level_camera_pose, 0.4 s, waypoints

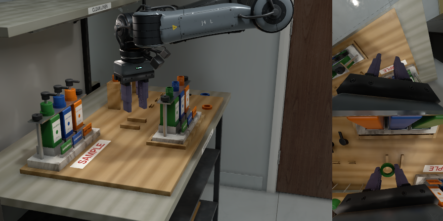R -86 441 1436, 0 100 0, -12 0 -99, 38. L -83 379 1090, 0 100 0, -82 0 -57, 37. Base. Camera 580, 0 34 94, 100 0 0
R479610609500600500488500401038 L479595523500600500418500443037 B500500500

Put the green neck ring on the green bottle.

R497590583500600500514500401028
